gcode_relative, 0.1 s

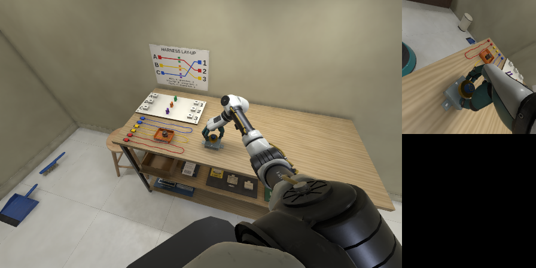R 492 -386 63, 0 -1 -100, 45 89 -1, 51, tips 15 14 125, 24 80 125, 6 79 125, -10 40 66, -21 39 60. Base. Head -31 48. Camera 60 -46 713, 56 -34 -75, -52 -85 0

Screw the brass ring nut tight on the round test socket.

G91 G1 X1.1 Y-0.3 Z-0.2 A-0.2 B0.1 C8.1 S44.4
M100 (thumb) 0.0 4.8 0.0
M100 (index) -0.1 -4.7 0.1
M100 (middle) 0.0 -5.0 0.0
